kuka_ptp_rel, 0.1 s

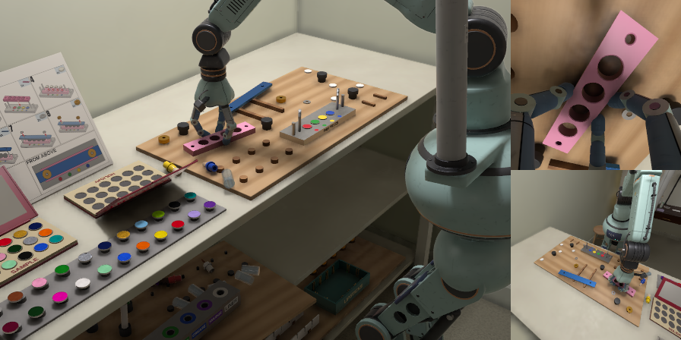R joints -21 45 88 -4 40 33, 507 202 29, 0 0 -100, 99 -16 0, 38, tips 0 -37 147, 16 15 144, -18 14 144. Torso joints 277. Base. Camera -527 1275 779, 56 -66 -50, -77 -64 -1

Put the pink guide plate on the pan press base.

PTP_REL {A1 0.03, A2 -0.10, A3 0.14, A4 0.01, A5 -0.05, A6 -0.03}
GRIP(23.2)
SET_index({index_x 0.9, index_y -1.1, index_z 0.0})
